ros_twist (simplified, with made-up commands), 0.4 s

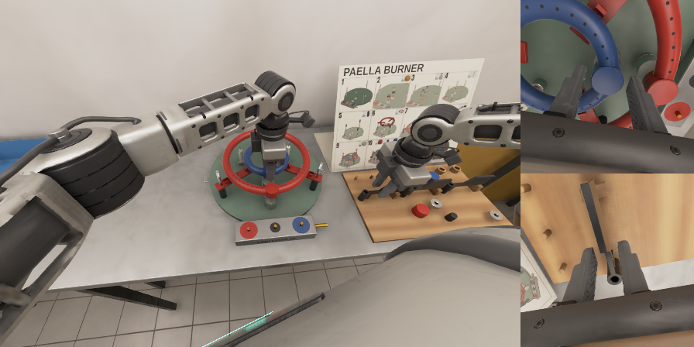R 263 -438 906, 0 0 -100, -96 27 0, 24. L 410 -174 947, 1 0 -100, -96 28 -1, 45. Base. Head -22 52. Camera 110 -28 1341, 58 -23 -78, -37 -93 0

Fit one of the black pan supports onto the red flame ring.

right_twist: {linear: {x: 0.000, y: 0.000, z: -0.021}, angular: {x: 0.00, y: 0.01, z: 0.00}}
right_gripper: {position: 0.000}
left_twist: {linear: {x: 0.006, y: 0.130, z: 0.113}, angular: {x: -0.01, y: 0.02, z: 0.46}}
left_gripper: {position: 0.045}
cmd_vel: {linear: {x: 0.000, y: 0.000}, angular: {z: 0.000}}
head: {pan: 0.00, tilt: 0.00}
